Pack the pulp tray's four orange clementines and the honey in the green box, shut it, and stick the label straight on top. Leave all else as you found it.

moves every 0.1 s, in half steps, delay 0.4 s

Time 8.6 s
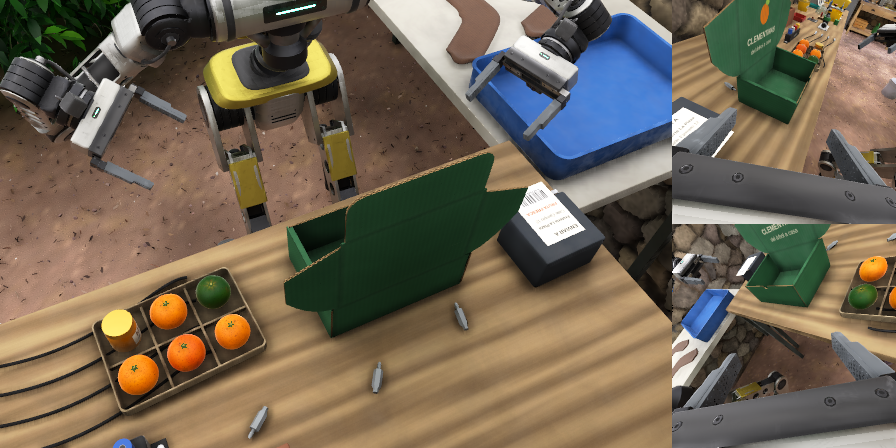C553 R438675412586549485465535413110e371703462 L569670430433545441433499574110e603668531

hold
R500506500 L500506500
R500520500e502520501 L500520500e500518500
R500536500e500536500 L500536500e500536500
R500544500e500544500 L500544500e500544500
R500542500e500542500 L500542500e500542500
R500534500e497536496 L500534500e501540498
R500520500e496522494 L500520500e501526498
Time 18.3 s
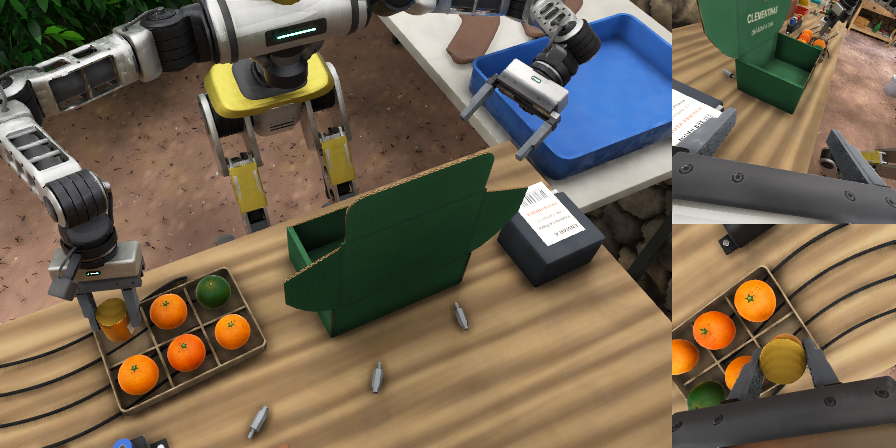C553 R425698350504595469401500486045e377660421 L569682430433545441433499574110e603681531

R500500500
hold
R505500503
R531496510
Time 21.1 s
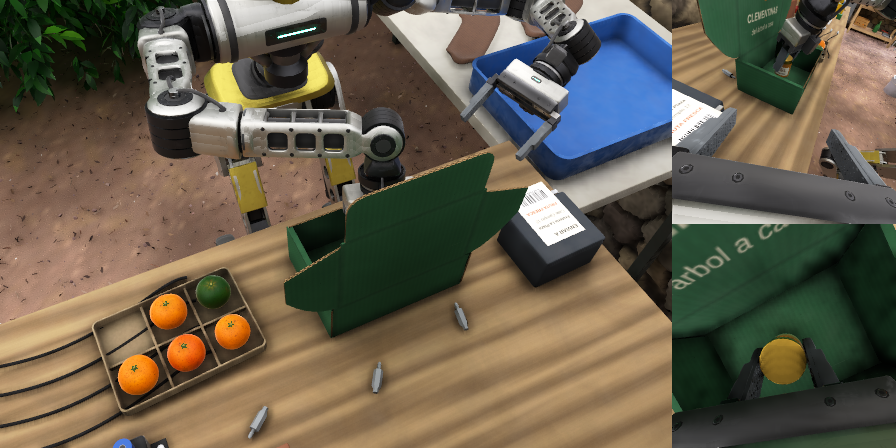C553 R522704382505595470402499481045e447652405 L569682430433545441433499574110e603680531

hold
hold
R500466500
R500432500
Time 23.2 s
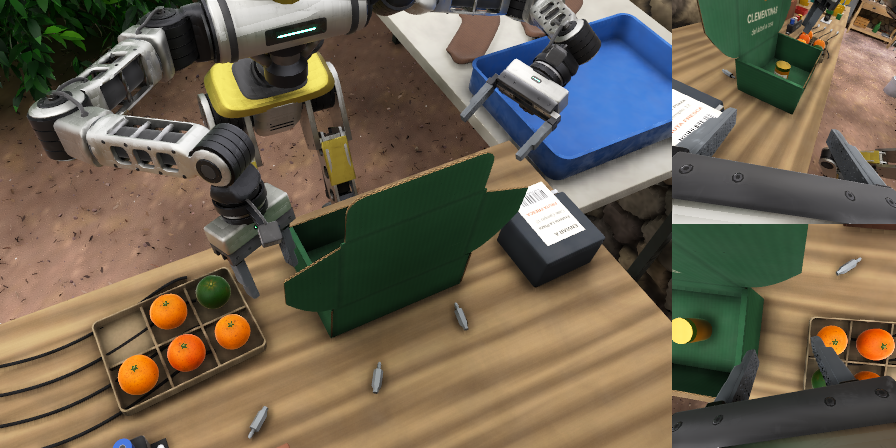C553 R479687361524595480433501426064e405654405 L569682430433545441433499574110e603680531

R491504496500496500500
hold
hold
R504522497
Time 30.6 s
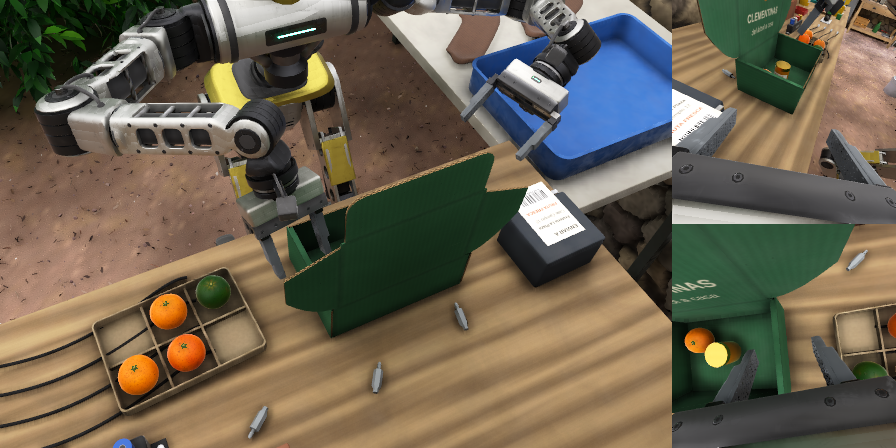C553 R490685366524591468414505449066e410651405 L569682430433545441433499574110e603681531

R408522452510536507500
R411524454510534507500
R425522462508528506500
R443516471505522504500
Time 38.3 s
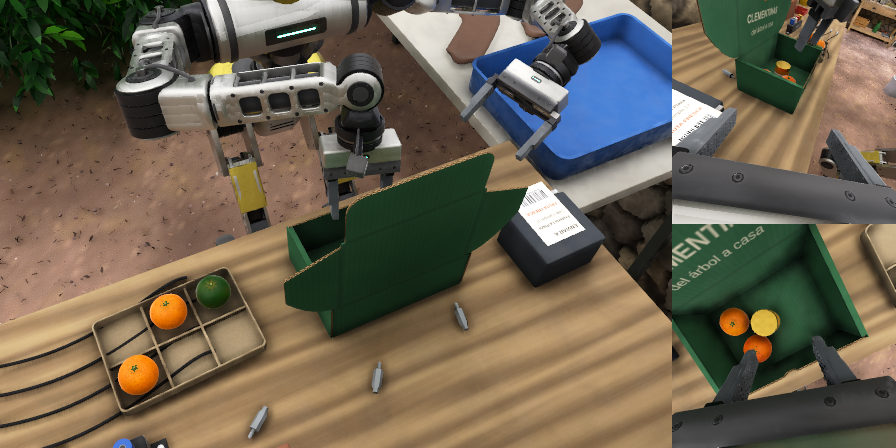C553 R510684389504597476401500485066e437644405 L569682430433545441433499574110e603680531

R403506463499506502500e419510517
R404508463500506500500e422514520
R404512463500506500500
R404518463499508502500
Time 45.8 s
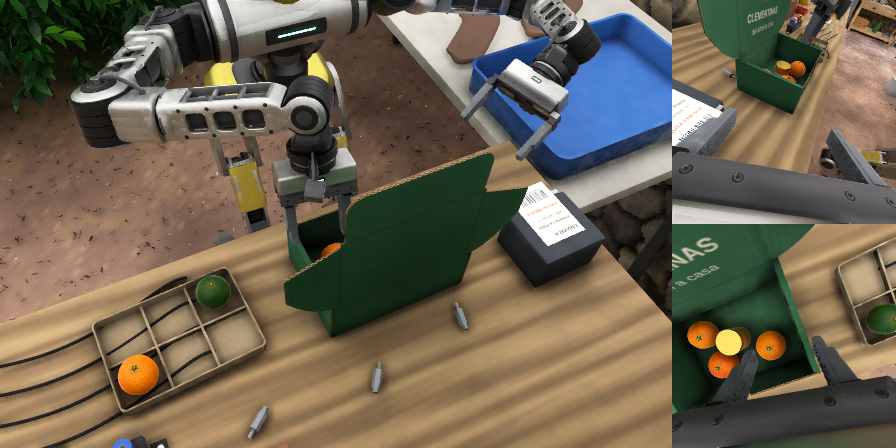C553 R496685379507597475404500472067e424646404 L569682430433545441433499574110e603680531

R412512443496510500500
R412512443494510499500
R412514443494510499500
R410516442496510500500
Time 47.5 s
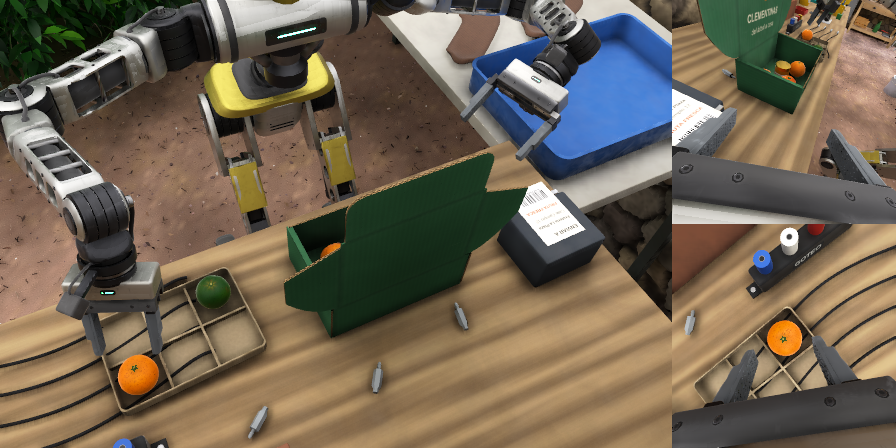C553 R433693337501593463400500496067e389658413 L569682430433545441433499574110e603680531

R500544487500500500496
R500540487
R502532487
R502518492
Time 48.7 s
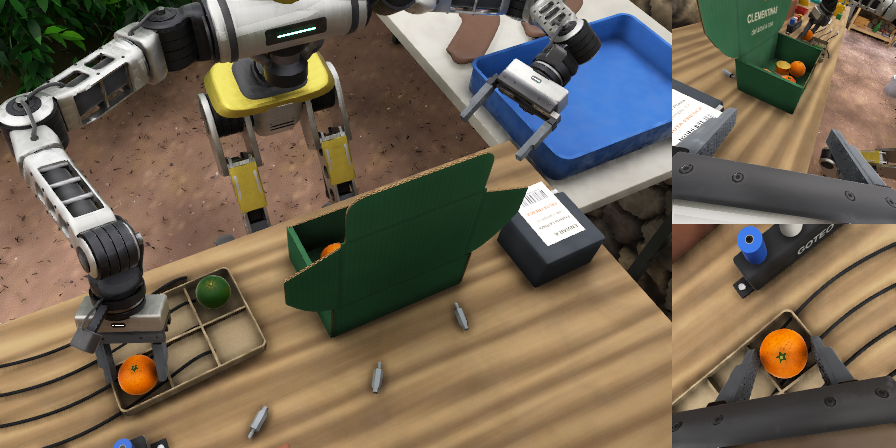C553 R433708333501593463400500496062e390661411 L569682430433545441433499574110e603680531

hold
R500500500500500500496
R500496500
R500472500500500500506
R504444502
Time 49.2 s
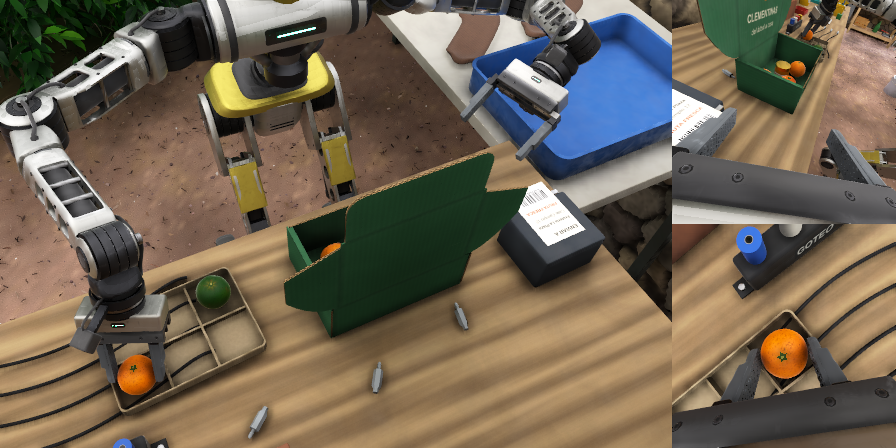C553 R433708333501593463400500496055e390661411 L569682430433545441433499574110e603680531

R515424510
R525420516
R531436519
R529458518
R517480510
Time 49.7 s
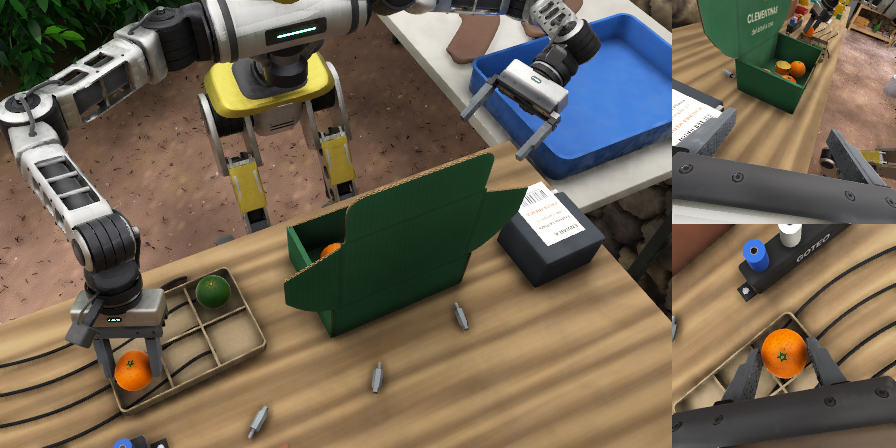C553 R433702333501593463400500496054e390659411 L569682430433545441433499574110e603680531

hold
R500500500
hold
R504498502
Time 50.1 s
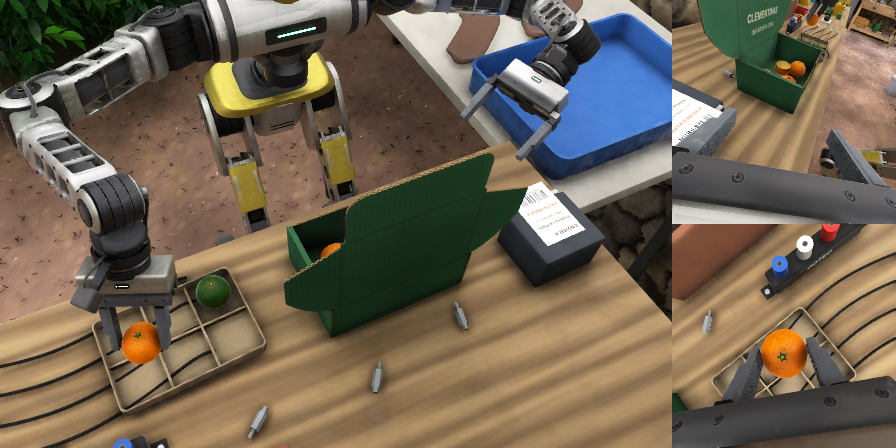C553 R439688337501593463400500496054e393654411 L569682430433545441433499574110e603680531

R526494515
R554490530497502501500
R576486540497504501500
R587482546498504499500e534478489
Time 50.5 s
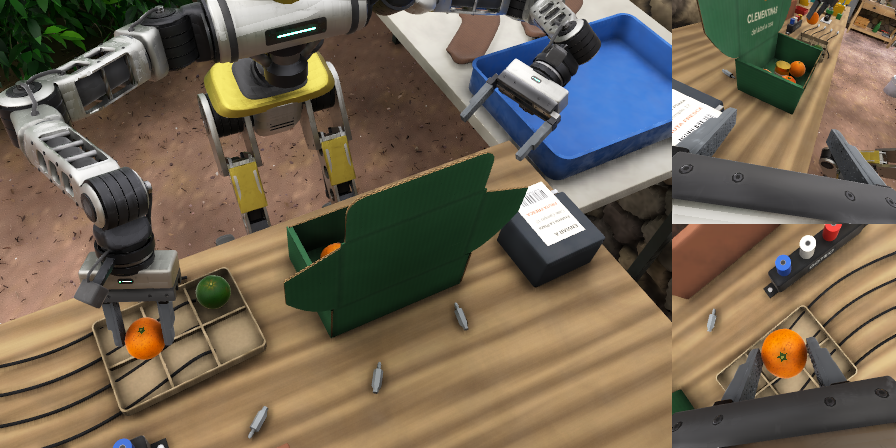C553 R440687337501593463400500496054e393654410 L569682430433545441433499574110e603680531

R591482550498502499500
R591484550497502501500
R590484549498504499500
R590484547498504499500
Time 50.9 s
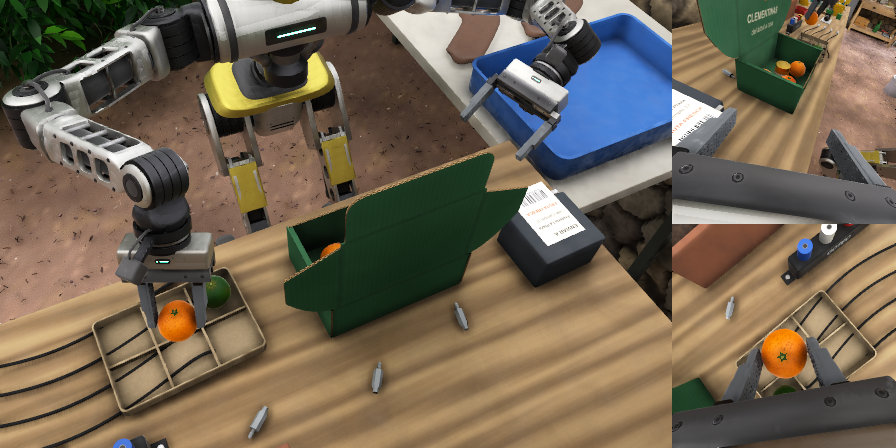C553 R453685344500592461400499498054e397653409 L569682430433545441433499574110e603680531

R593486546498504499500
R597490544498504499500
R597496539497504501500
R597504533497504501500
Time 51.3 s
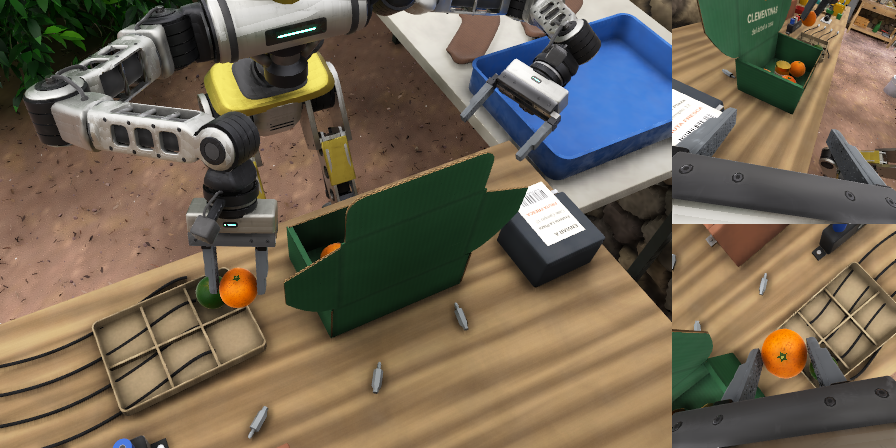C553 R472681355499591460400500501054e407648406 L569682430433545441433499574110e603680531

R595518528496504500500
R587534521496504498500e578502504
R561562511
R533586505
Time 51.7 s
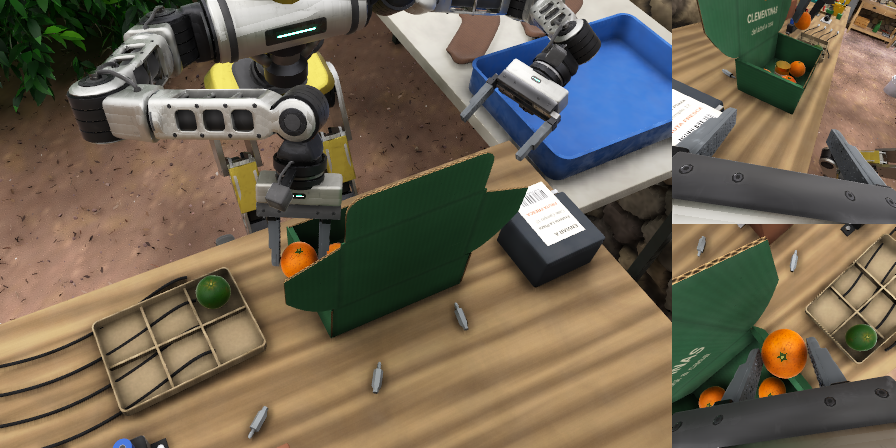C553 R494679365498591458400499504054e424644404 L569682430433545441433499574110e603680531

R512592499500500500500
R504580497
R501562498
R498546499500500500510
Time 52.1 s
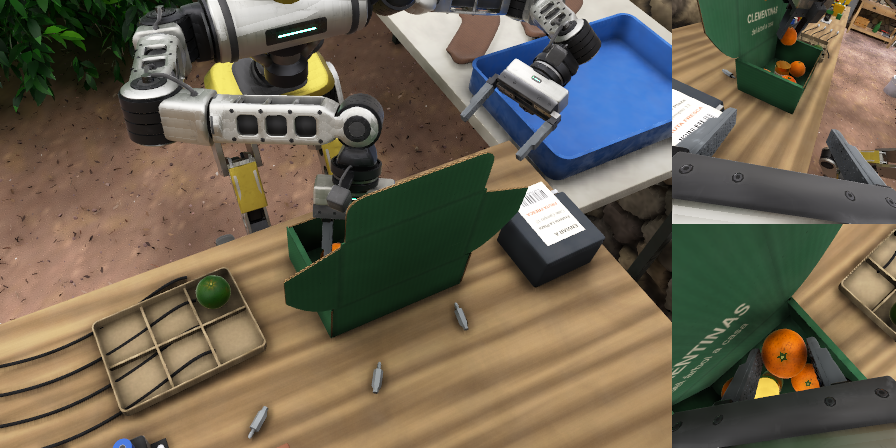C553 R510690369497590456400500506054e440646405 L569682430433545441433499574110e603680531

R498524499
hold
hold
hold
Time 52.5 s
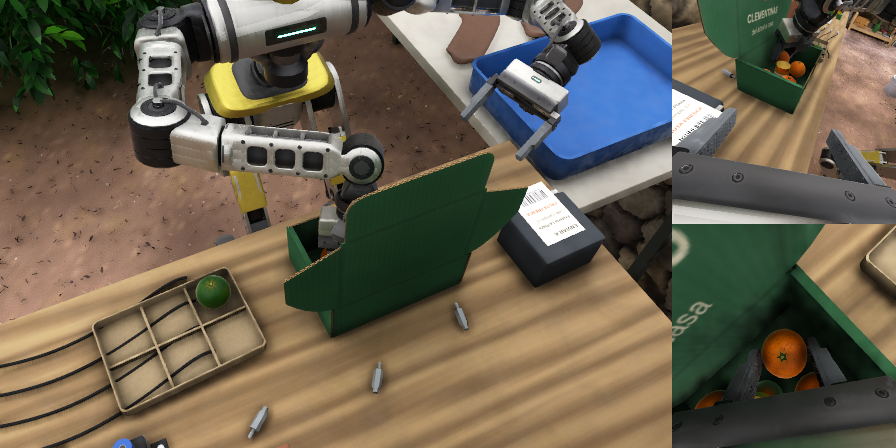C553 R511706368497590456400500507054e441654403 L569682430433545441433499574110e603680531

hold
R500466500 L501498494501500498460
R502432501 L502496487504498497460
R500408504 L503494484504498495460
R497404505500498500466 L505494480505498494460
R488420501498492499500 L504492478506498492460
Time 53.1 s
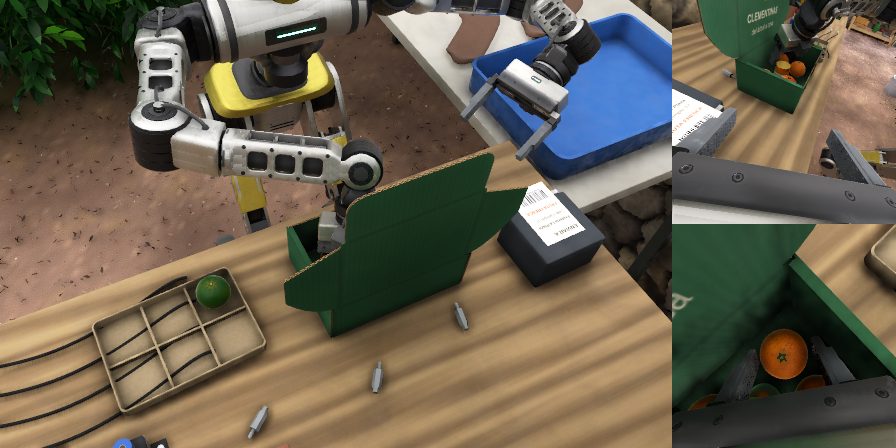C553 R510708368496590456400499507064e441656403 L569682430433545441433499574110e603680531

R479448497499484497500 L506492474506498492500
R475472492498474495500 L505492471508498493500
R475488492496468494500 L505492471508498493500
R471496491496464494500 L505492471506498492500
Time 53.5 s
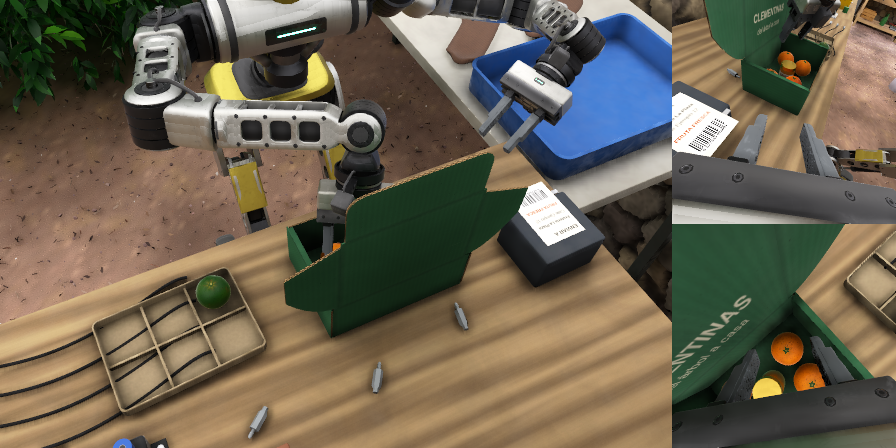C553 R510688369498590456400500505047e441647404 L569680426436550441432499573030e603682525

R468502489498464495500 L505492471506498492500
R467504486498464495500 L505494471508498493500
R469504485496464494500 L506494469508498493500
R470504484495464496500 L506494469506498492500
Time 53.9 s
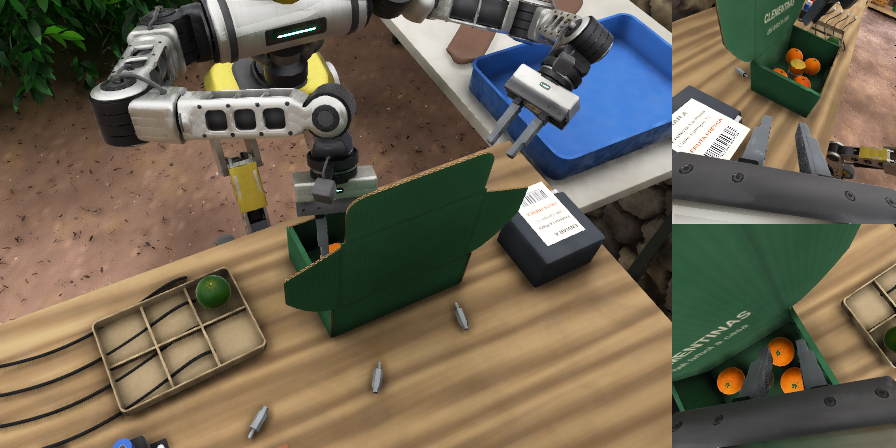C553 R505682368510589455401503485030e431645404 L571679420440557444431499573030e603683515

R471504482497464496500 L506494469506498492500
R472504480499462497500 L506494469506498492500
R473504478499462497500 L504496469505500494500
R475504477499464497500 L504496469505500494500
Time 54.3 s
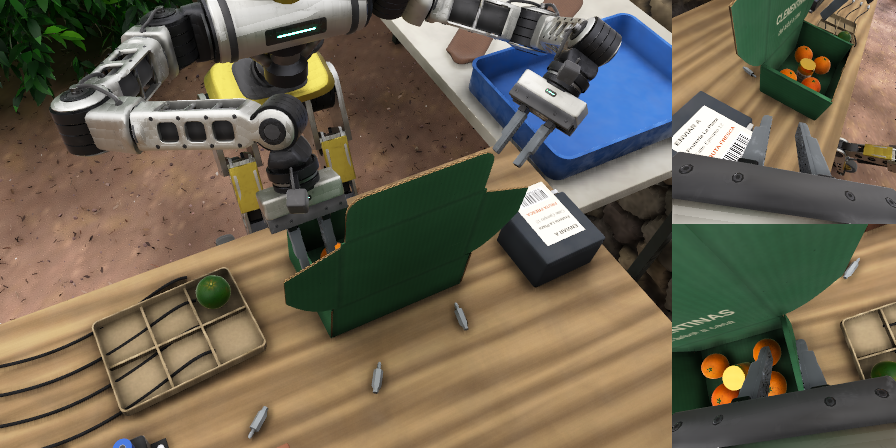C553 R498683365526587458410507458030e416650404 L572677413444563446430499572030e603682505

R476504475501464498500 L506496469508498493500
R477502474501462498500 L506494469508498493500
R480498473498462499500 L504494469506498492500
R482494474498462499500 L504496469506498492500
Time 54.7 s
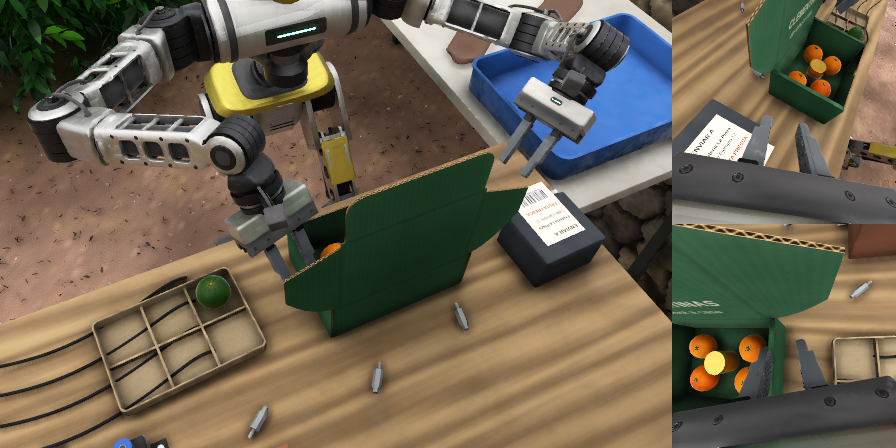C553 R491684360539586466425508434030e406655405 L573676407448568449430499571030e601679496

R485492475496462498500 L506494469505498494500
R487488476495464497500 L505496471505500494500
R489484477495464497500 L505496471506498492500
R491480476495462497500 L504496473505498494500
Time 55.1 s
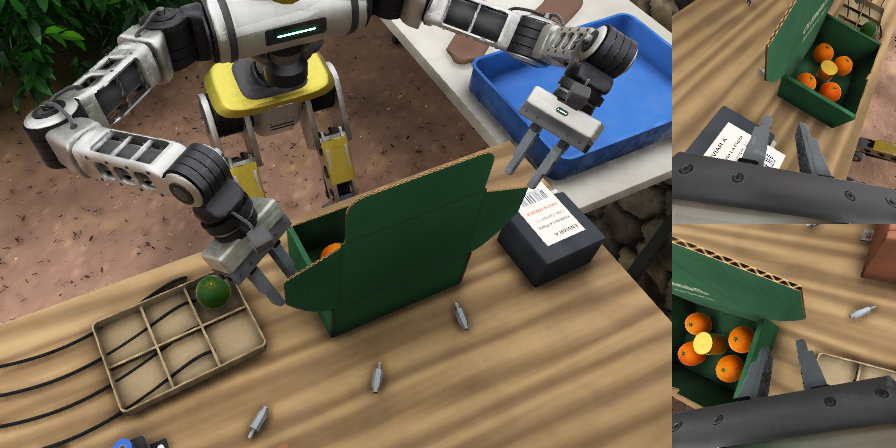C553 R487684354548585478447509416030e404658405 L574675400453574452429500570030e598675487

R493478477494462499500 L505494476504500495500
R495476478492464498500 L505496480504500495500
R495476478492464498500 L503498484504498495500
R495476478494466499500 L502498487
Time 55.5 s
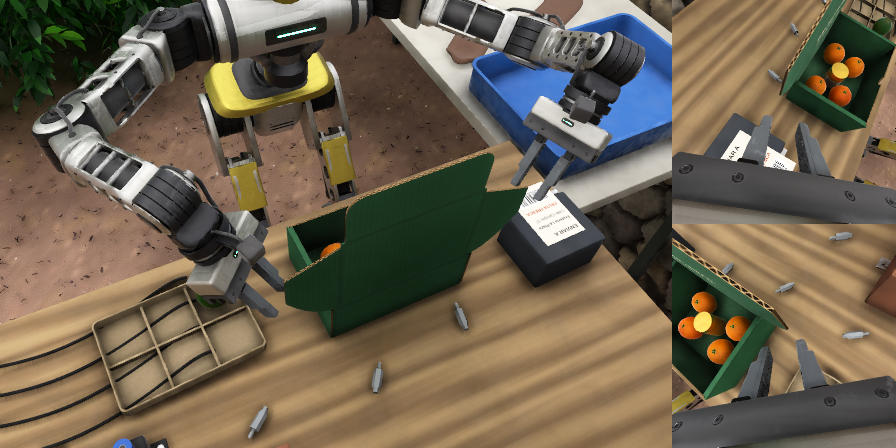C553 R484681349554584490472507404030e407659404 L575674393457579456428500570030e594670479

R496480480495470497500 L502498490502500496500
R496488489496482498500 L503498495
hold
hold
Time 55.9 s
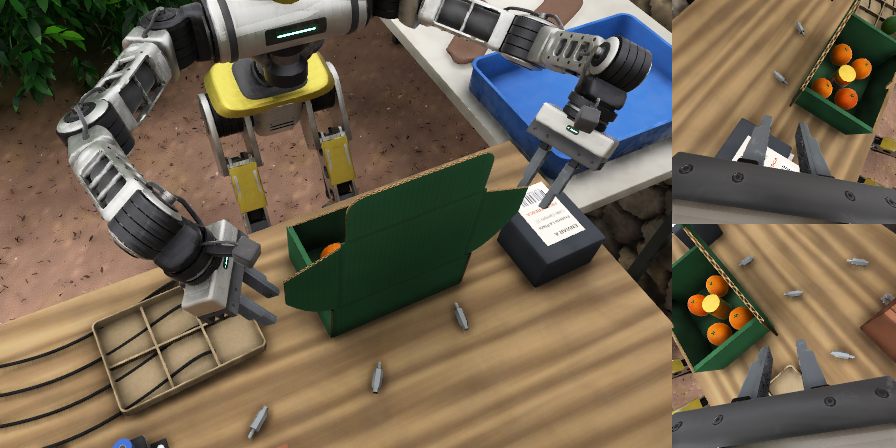C553 R483675344556583502500502400030e417656402 L576673389459581458428500569030e590666474

hold
R516504508500496500500 L483504490500506500500
R533506518500492500500 L465506481500510500500
R541506522500490500500 L456506477500512500500
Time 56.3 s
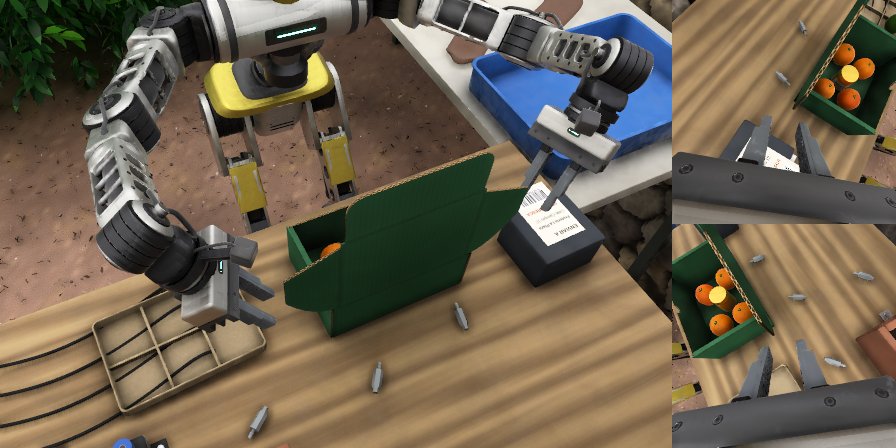C553 R482673342557582507511500401030e427652402 L576673388461582459428500569030e589665472

R539506521500490500491 L458506482500512500491
R525504518 L469504494
R507502519500498500491 L483502508500502500490
R496500518 L487500514
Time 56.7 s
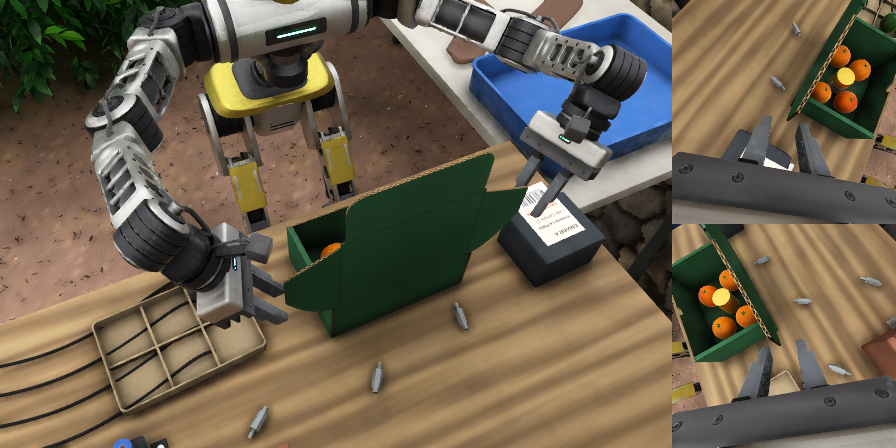C553 R487674344556582509515500401030e428653402 L571674385459582461432500573030e587664470

R499500517 L488500512
R499500511 L494500508
hold
hold
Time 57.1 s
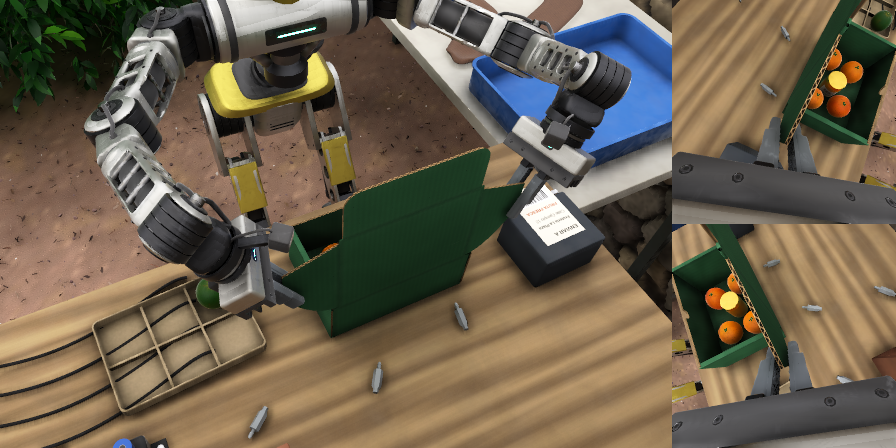C553 R491675349556582511519500402012e427654402 L566674385457582463435500576011e585665468

R500500500500500500488 L500500500500500500489
hold
hold
hold
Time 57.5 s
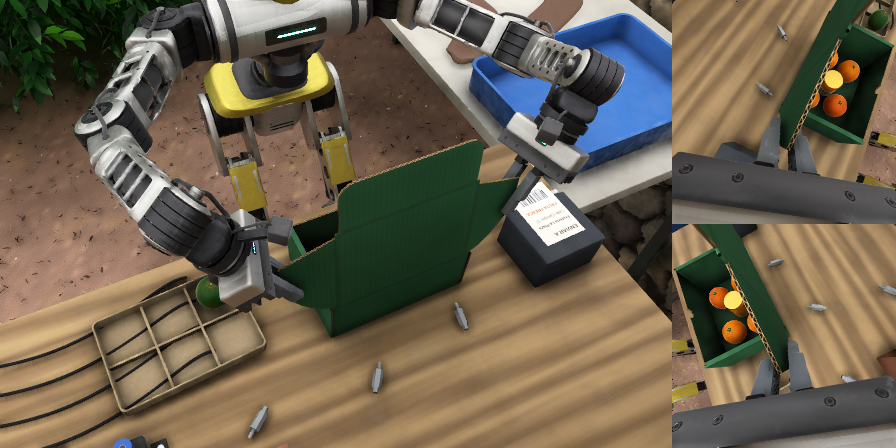C553 R491675351556582511519500402011e424655402 L564675386457582463435500576011e586666469

R498502499500504500500 L502502501500496500500
R497502505500516500500 L497502505500484500500
R496502514500530500500 L493502510502470501500
R496502518500536500500e436502509 L490502513502464501500
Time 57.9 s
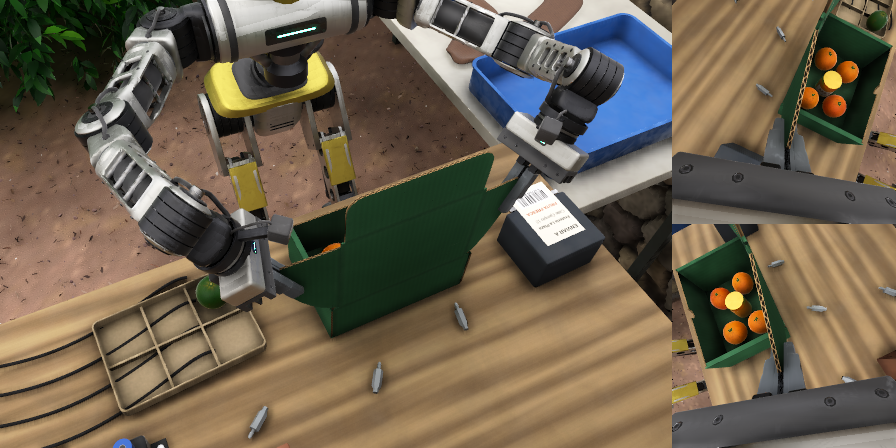C553 R491675351556582511519500402002e424655402 L564674386456582463435500576003e586666469

R498502519502538501500 L488502512502462501500
R500500518502538501500 L486502511502462501500
R502500519501538503500 L484502510502462501500
R502500519501538503500 L485500508502462501500
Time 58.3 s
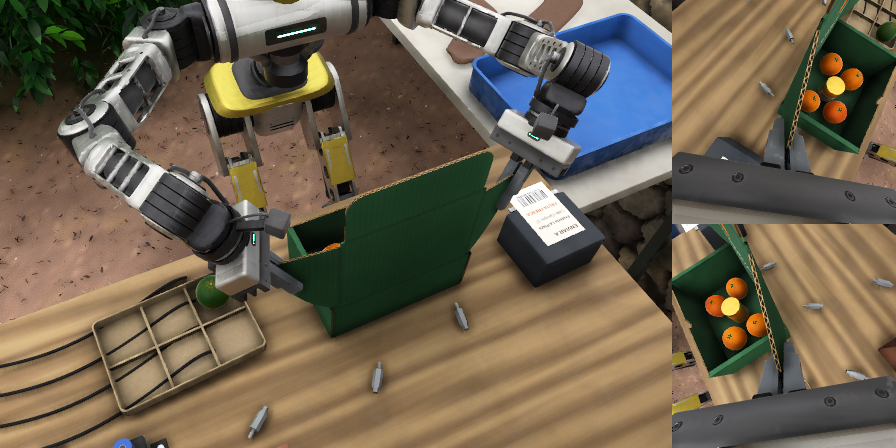C553 R491675353558582502505499400002e417657402 L563674388462582456425501566003e589668472

R505500518501538503500 L483500508502462501500
R505500518501538503500 L483500508502462501500
R508500517501538503500 L482502505500464500500
R508500515501538503500 L482502505501464498500
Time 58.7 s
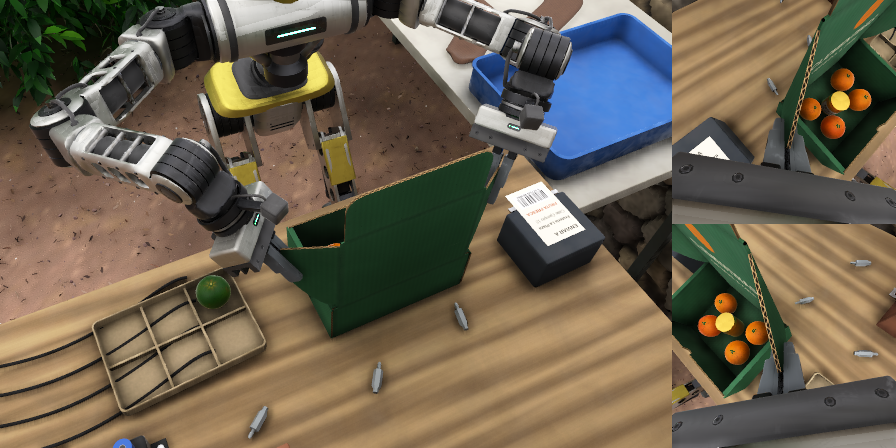C553 R491675357556582486476500403002e407656404 L559674390476582447409500542003e592669476

R510502516501536503500 L481502502502462501500
R510502516499536502500 L481502502500462500500
R512502517500538500500 L480502500500464500500
R512504517498536499500 L480504500498464499500
